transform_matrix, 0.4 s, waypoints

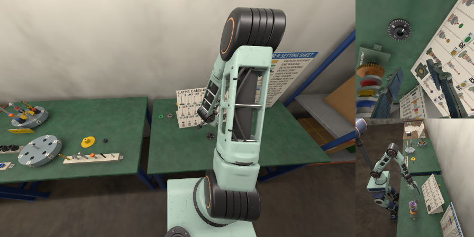R 472 -143 149, 39 -42 -82, 73 68 0, 56. Base. Camera -4 131 805, 62 -4 -78, -6 -100 0
matrix: -0.563 0.729 0.390 0.472 0.598 0.685 -0.417 -0.143 -0.571 -0.001 -0.821 0.149; gripper: 0.056
base: 0.000 0.000 0.000

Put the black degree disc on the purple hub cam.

matrix: -0.437 0.845 0.309 0.437 0.691 0.535 -0.486 -0.123 -0.576 0.001 -0.817 0.077
